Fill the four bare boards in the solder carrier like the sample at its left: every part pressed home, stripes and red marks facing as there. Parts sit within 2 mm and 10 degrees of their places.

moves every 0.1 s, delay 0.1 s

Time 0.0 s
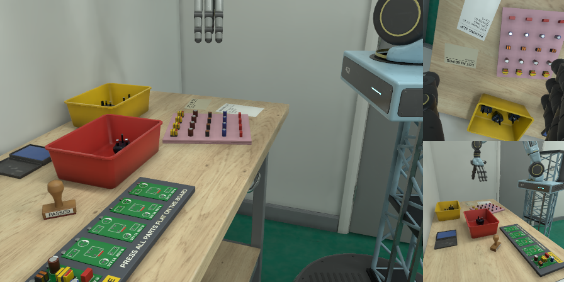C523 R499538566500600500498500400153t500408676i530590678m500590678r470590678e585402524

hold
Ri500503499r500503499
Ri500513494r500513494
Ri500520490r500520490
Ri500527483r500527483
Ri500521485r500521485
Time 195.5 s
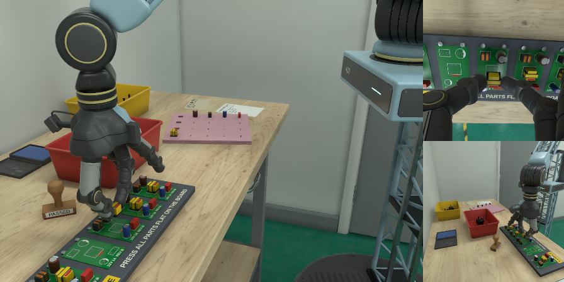C523 R457588398501600503532496595018t500478676i530607671m500520678r470622659e546448416

Ri500505496
Rr500501499
hold
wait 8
R501506500499501500500
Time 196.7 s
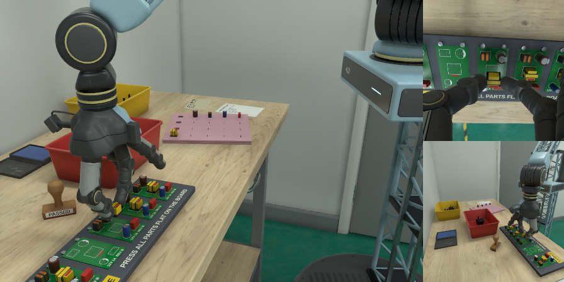C523 R457588398501600503532496595018t500478676i530606672m500520678r470626655e546448416

R501511499
R501513499499500500500
R500511499
R500509501
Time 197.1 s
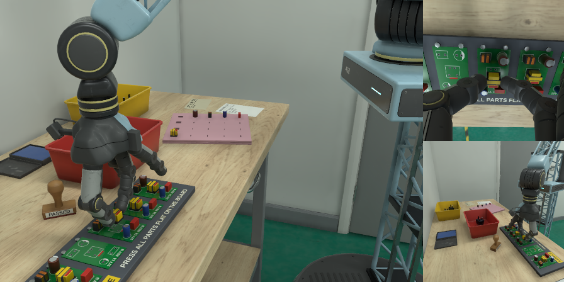C523 R458592397502600502533497594018t500478676i530606672m500520678r470626655e544449416

R500506501
R500503500
R500501500
hold
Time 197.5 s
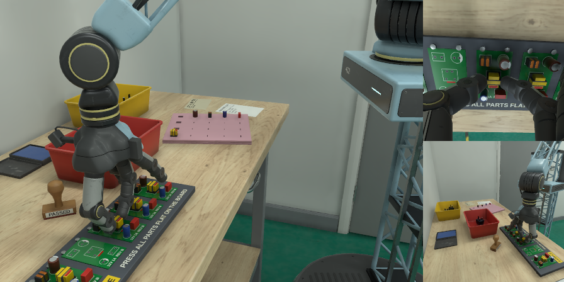C523 R458595397501600502533498594018t500478676i530606672m500520678r470626655e543451416

hold
Rt500503499i500504497m500495498
Rt500501500i500502499m500498500
Rt500499500i500501500m500501500
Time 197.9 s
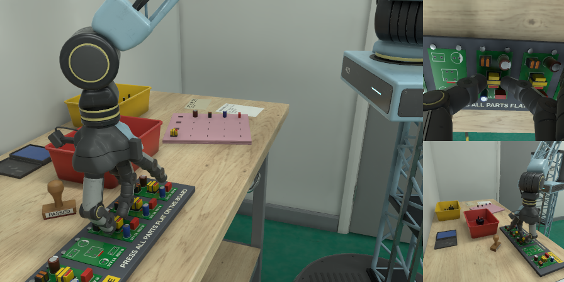C523 R458595397501600502533498594018t500478676i530605672m500520678r470626655e543451416

hold
Rt500499500m500501500
Rt500499500i500499501
Rt500497500i500500501m500502500
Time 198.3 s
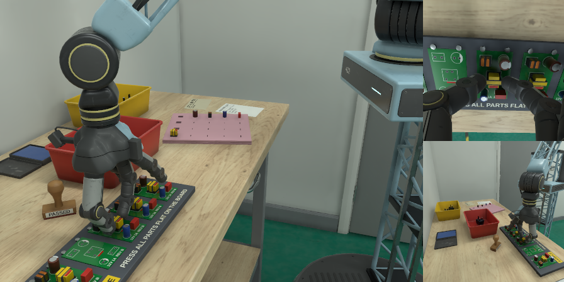C523 R458595397501600502533498594021t500477676i530606672m500522678r470626655e543451416

hold
Ri500506496m500501500
Ri500508494r500499501
Ri500514489
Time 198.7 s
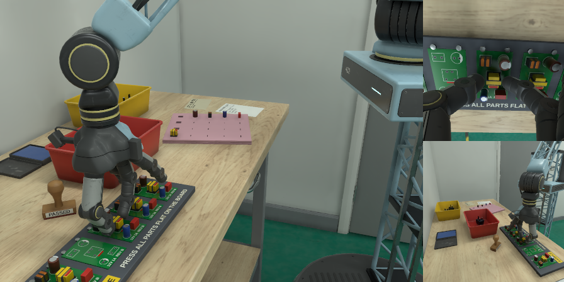C523 R457595397501600502533498594025t500475676i530608671m500523678r470626655e543451416

Ri500510493
R500499500i500509493m500501500r500499501
R501499500501500500500i500505496
R501498500i500508493
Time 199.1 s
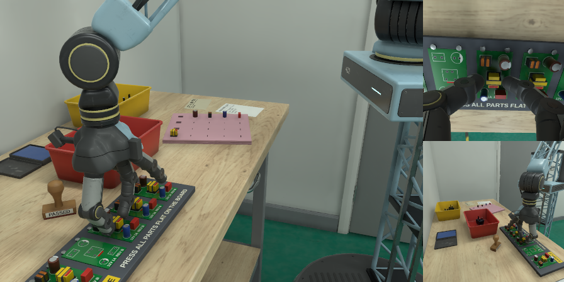C523 R457595397501600502533498594026t500474676i530617663m500523678r470625656e543451416

R501499500
hold
hold
hold
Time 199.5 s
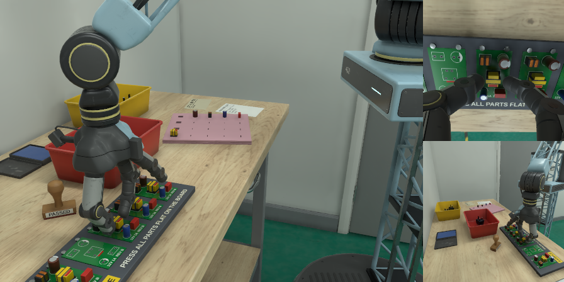C523 R458595397501600503533497594026t500474676i530624657m500524678r470625657e544451415

Rt500504500m500497500
R500501500t500505500m500495500
Rt500505500m500495500
Rt500505500m500495500
Rt500504498i500499501m500493497r500499501
Rt500512495i500495504m500480492r500496504
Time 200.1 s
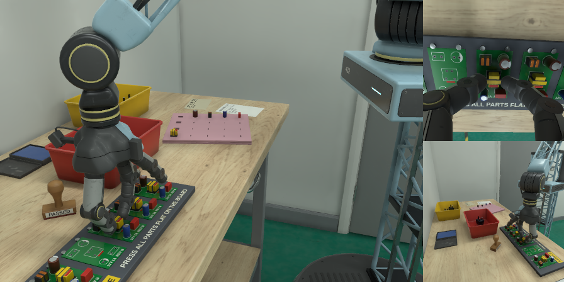C523 R458595397501600503533497594019t500478676i530624657m500521679r470625657e544451415

Rt500520491i500493506m500469485r500493506
Rt500522490i500492506m500467483r500492506
Rt500522490i500492506m500467483r500492506
Ri500492506r500492506
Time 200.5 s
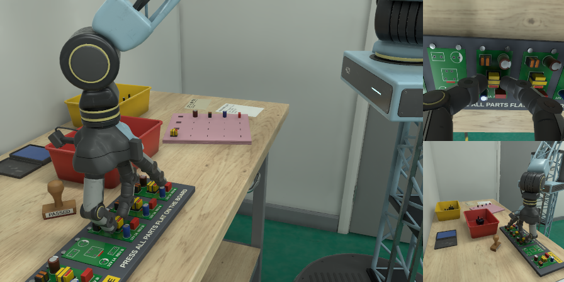C523 R458595397501600503533497594016t500480675i530618663m500519677r470618662e544451415

Ri500508494m500467484r500506495
Ri500512490r500511491
Ri500509492
Ri500504496
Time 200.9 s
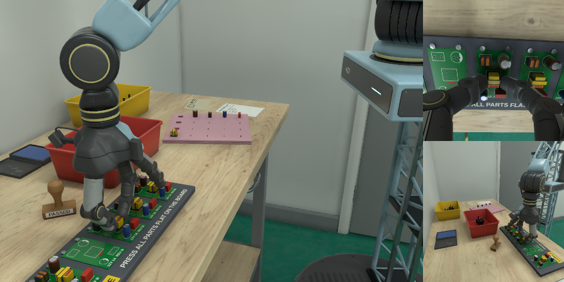C523 R458595397501600503533497594016t500480675i530621660m500519677r470619661e544451415

Rr500503497
Ri500505496
Ri500505496
hold
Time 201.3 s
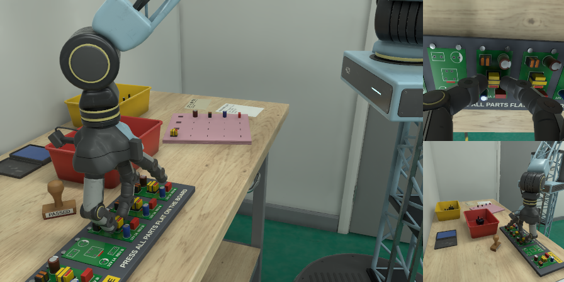C523 R458595397501600503533497594016t500480675i530622660m500519677r470625656e544451415

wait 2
R500501501
R500502501
R500504500
R500505500
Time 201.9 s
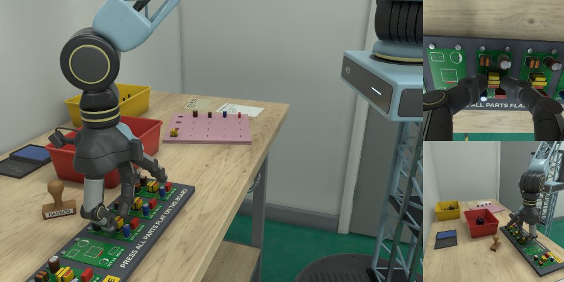C523 R458595397501600503533497594015t500480675i530624658m500519677r470626655e544451415

R500507500
R500508500
R500507501
R500506501
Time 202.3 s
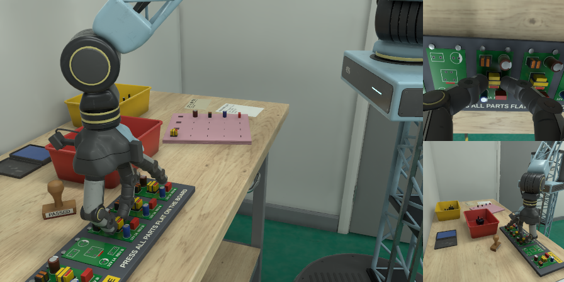C523 R458596397501600503533497594015t500481675i530624658m500519677r470626655e543452415

R500502501
R500498501
R500498501
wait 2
R500499501t500511496i500502498m500482494r500500501
R500500501t500501500i500501500m500499500r500499500
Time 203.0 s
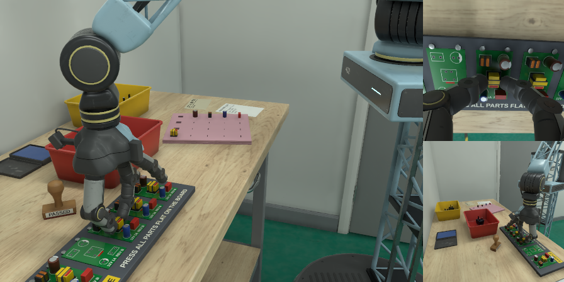C523 R458595397501600503533497594015t500480675i530624658m500519677r470626655e543451415

Rt500499500m500501500r500499500
Rr500502498
R500499500t500500499m500500499r500504496
R500497500t500500499m500501499r500504496
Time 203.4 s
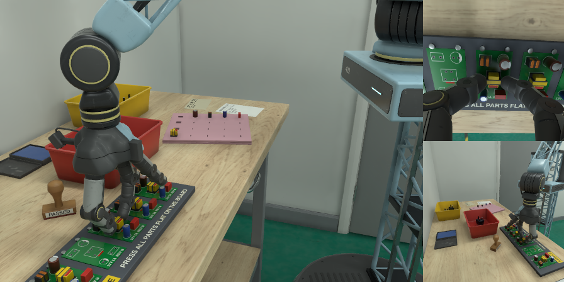C523 R458595397501600503533497594020t500478676i530623658m500521678r470623659e543451415

R500493500t500499499r500503497
R501489501500499500500m500501500r500499500
R502482505500498500500t500499500
R504476510500496500500t500498501m500501501r500498502
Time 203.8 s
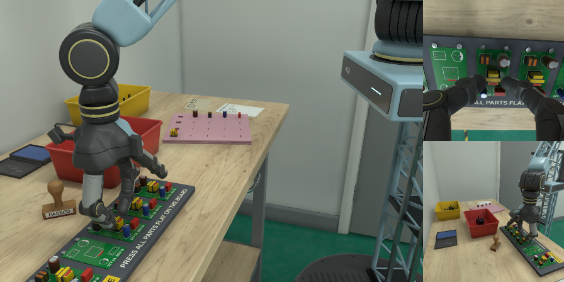C523 R458593398501600503532497595021t500477675i530623658m500521677r470627654e544450416

R507479520500493500500m500501501
R510486530500490500500
R514491541500486500500m500501500r500499501
R517492550501483500500t500499500
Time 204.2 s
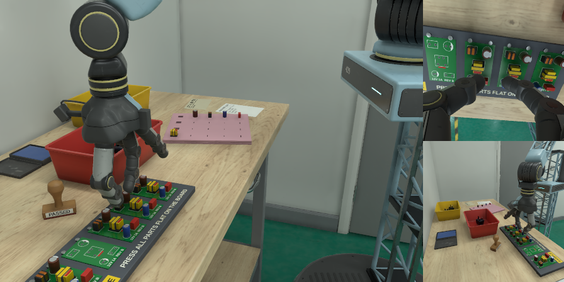C523 R461585406501600503522497597024t500476676i530623658m500523678r470626656e547441422

R520494555501481500500i500502498
R520497557500480500500
R520499557500481499500
R520499557501481499500
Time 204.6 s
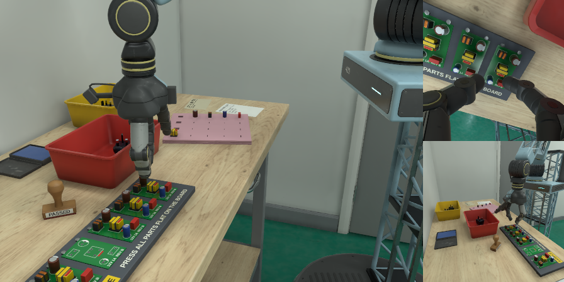C523 R469582429499600503494497600025t500475676i530623659m500523678r470625657e549429436

R520499557501480500500
R520499557500480500500
R519500557500481500500
R519500557501481500500
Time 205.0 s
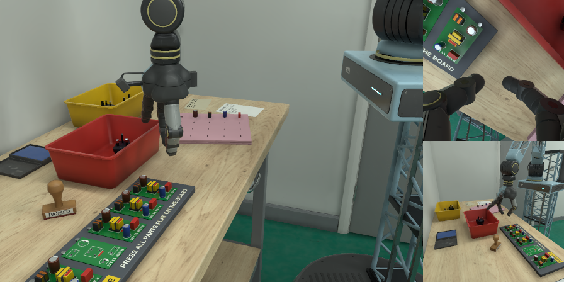C523 R477582454498600503465496594026t500475676i530623659m500523678r470625657e549420453

R520500556501481499500
R520499556500481499500
R518500555500482500500
R517500551500482500500
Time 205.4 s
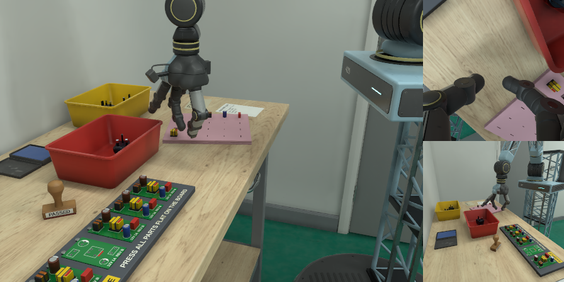C523 R486582479497600503439496579026t500475676i530623659m500523678r470625657e550415471

R517500548501483500500
R516500547501484500500e505495528
R516500546500485500500e505496528
R515499544500485500500e506496532
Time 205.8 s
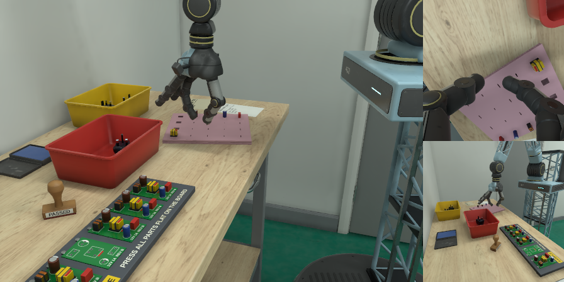C523 R493582500496600503421495561026t500475676i530623659m500523678r470625657e552412487

R515500544500485500500e508497534
R515501544501486500500
R515503542501486500500e504501526
R514505541500485500500e500502521
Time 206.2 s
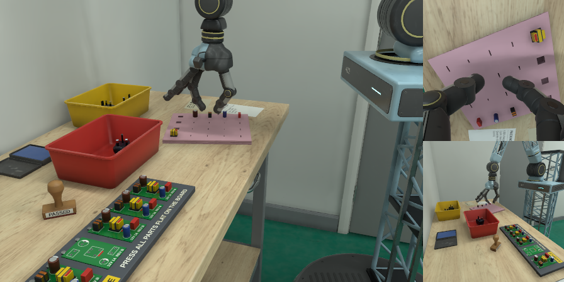C523 R500582520495600502409495541026t500475676i530623659m500523678r470625657e555411501

R515508543500485500500e496505520
R515511545500485500500e495508522
R515513543500486500500e495509526
R513514538500487500500
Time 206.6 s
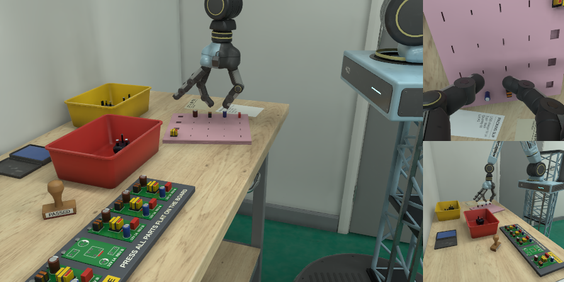C523 R506586539495600501402495520026t500475676i530623659m500523678r470625657e555413511

R509512529501490500500
R506509518501494500500
R503505508501497500500
hold
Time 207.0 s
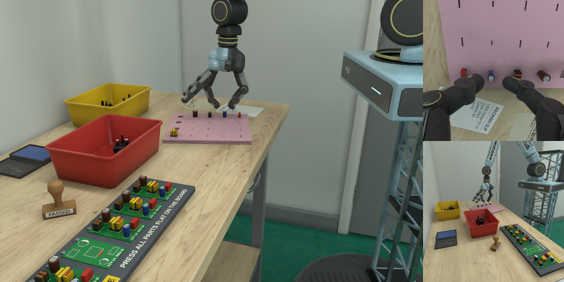C523 R511591552495600500400495504026t500475676i530623659m500523678r470625657e554416523

hold
R500500500500500500500i500502498
R500504500t500503500m500497500
R501509500t500503499i500501499m500494498r500499501
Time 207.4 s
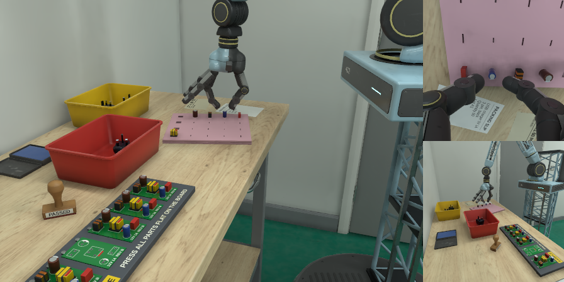C523 R511591552495600500400495503026t500475676i530623659m500523678r470625657e554417523

R500511500t500501500i500503497m500499500r500500501
R500509500t500501500i500503497m500498500
R500506500t500506498i500501499m500491497r500496503
R501504500t500500501i500503497m500500501r500499500
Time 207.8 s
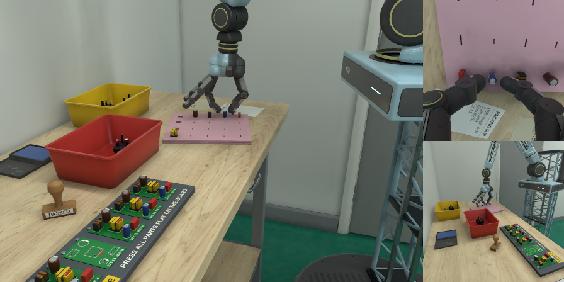C523 R511595553495600500400495503021t500477675i530622660m500520678r470625657e551419525

Rt500501500m500499500
Rt500499501i500505496m500505502r500503497
Rm500503501r500503497
Rr500503497
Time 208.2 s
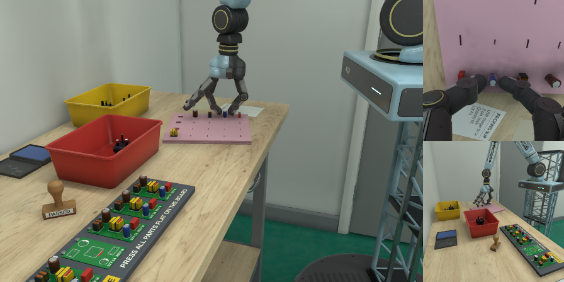C523 R511596553495600500400495503016t500478675i530622660m500518677r470619662e550420526

Rt500501500i500501499m500498500r500507494
Rt500504500m500495500
R500501500t500504500m500495500
Rt500504500m500495500
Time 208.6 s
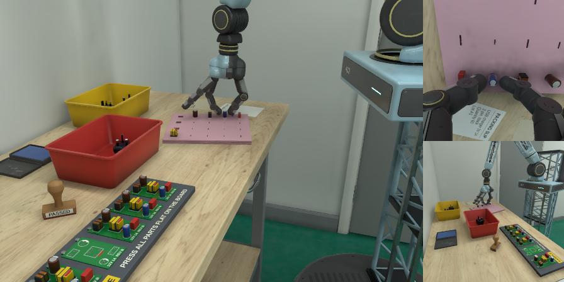C523 R511596553495600500400495503015t500479676i530625657m500518678r470621660e550420526

Rt500504500m500495500
Rt500501500m500498499
Rt500503499i500496503m500493497r500499501
R500499500t500504498i500493506m500492496r500494505
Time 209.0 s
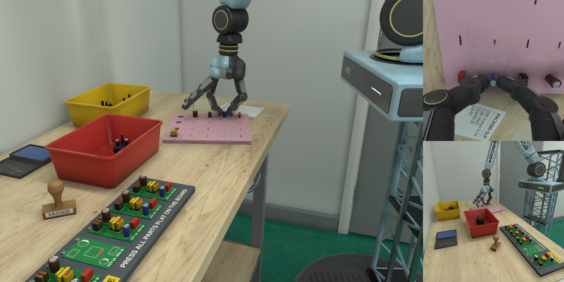C523 R511597553495600500400495503010t500482676i530625657m500515679r470624658e550420526

R500496500t500505498i500493506m500492497r500492507
R500489500i500492506r500491507
R500485500i500492506r500493505
R500489500i500492506r500494504
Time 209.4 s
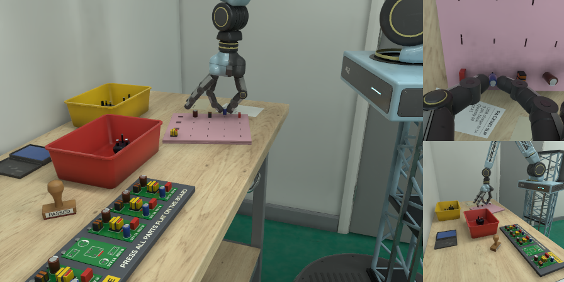C523 R511594553495600500400495503008t500482676i530615665m500514678r470615665e552419525

Ri500492505r500494504
Ri500494504r500494504
hold
R500497499i500496502r500496502
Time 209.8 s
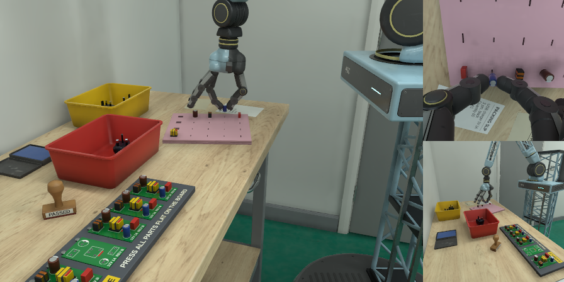C523 R511592553495600500400495504008t500482676i530607671m500514678r470608670e553417524

R499484496
R497471490r500498501
R495471481500501500500i500497501r500497502
R492479472
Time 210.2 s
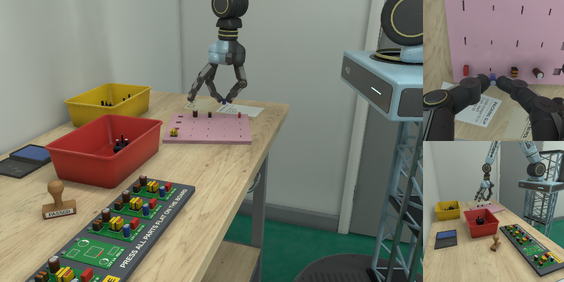C523 R510583549495600500400495504008t500482676i530603672m500514678r470604672e558413519

R488485463500501500500
R487488454500502500500
R486492449
R484496448500502499500
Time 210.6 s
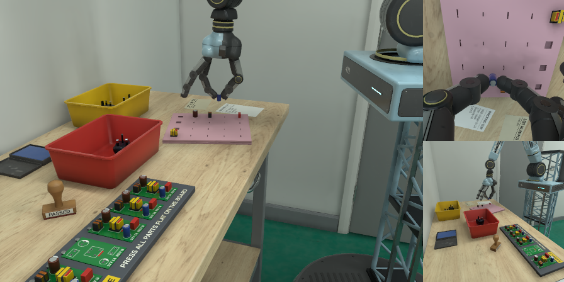C523 R505577532494600501400494506008t500482676i530600673m500514678r470602674e561408506

R483498448
R484499447499502500500
R485500447499502500500
R485500448500502500500
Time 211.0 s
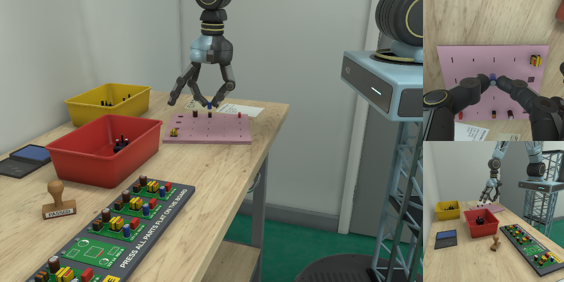C523 R498576509495600501401495509008t500482676i530600673m500514678r470601674e560408493

R484500448
R484500448499501500500e495505469
R485501448499502500500e495506469
R484500447
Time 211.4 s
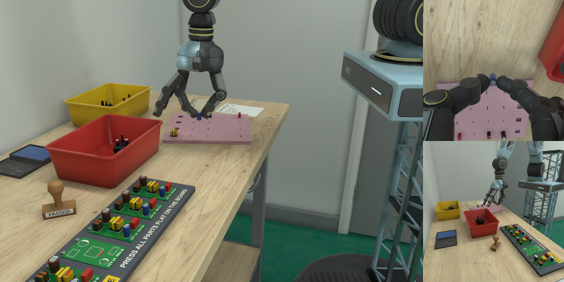C523 R491576486496600501401496512008t500482676i530600673m500514678r470601674e557409479

R484500448500502501500
R484500449
R485500448499502500500
R485500447499502500500
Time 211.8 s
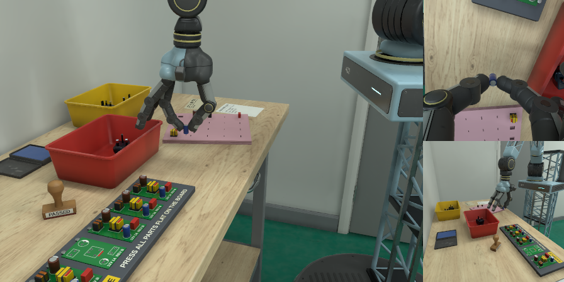C523 R484576463495600501401495514008t500482676i530600673m500514678r470601674e556413466

R484500448500502500500
R484500448500502500500
R485500448
R484500448499502501500
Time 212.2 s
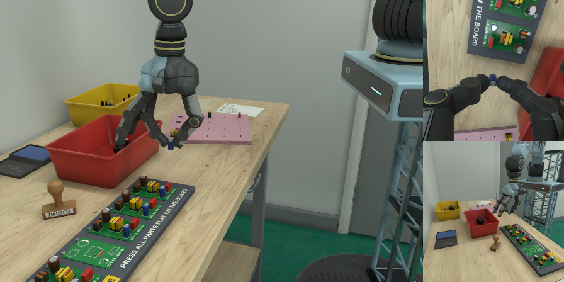C523 R477577440496600501402496518008t500482676i530600673m500514678r470601674e554417453

R484499448499502501500
R484500448500502500500
R484500448500502500500
R484501448
